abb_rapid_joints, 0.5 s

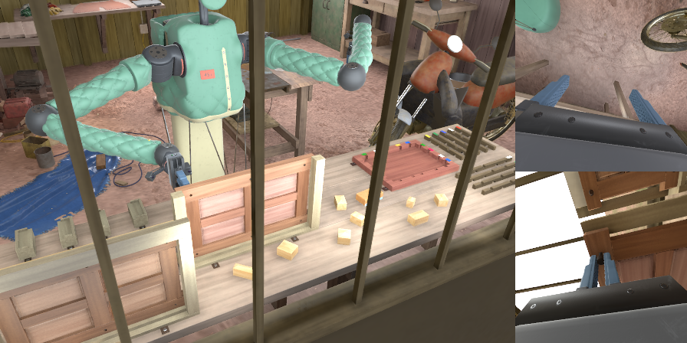R joints 64 74 -77 120 -17 -51 9, 824 -436 273, 100 -8 0, 0 0 -100, 12. L joints 87 15 79 124 86 101 41, 246 766 283, 0 0 -100, 0 100 0, 110. Torso joints 666. Base. Camera 1906 -811 1038, -73 43 -54, 51 86 0
T_ROB_R: MoveAbsJ [64.4,73.7,-77.0,120.1,-17.5,-51.4,8.6], vmax, fine, tool0;
T_ROB_R: g_MoveTo 12.4;
T_ROB_L: MoveAbsJ [86.9,15.0,79.5,123.9,86.3,101.3,41.1], vmax, fine, tool0;
T_ROB_L: g_MoveTo 110.0;
Set_torso [665.7];
Set_base [0.0,0.0,0.0];

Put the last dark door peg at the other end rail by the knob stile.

T_ROB_R: MoveAbsJ [64.7,72.8,-76.8,118.6,-17.1,-50.6,8.2], vmax, fine, tool0;
T_ROB_R: g_MoveTo 26.4;
T_ROB_L: MoveAbsJ [86.8,14.9,79.5,123.8,86.3,101.3,41.3], vmax, fine, tool0;
Set_base [0.1,-0.1,0.0];
